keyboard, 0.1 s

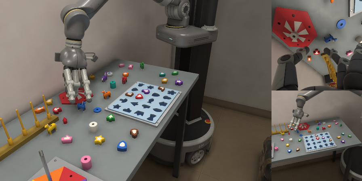R -269 407 729, -17 96 -21, 53 -9 -84, 47, tips 0 -37 176, 30 124 158, 0 34 179, -30 123 158. Base. Camera 1278, -1 49 87, 100 2 0

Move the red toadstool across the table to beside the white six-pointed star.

> a14 f6 s11 q4 j2 x1 ring 0 -1 1
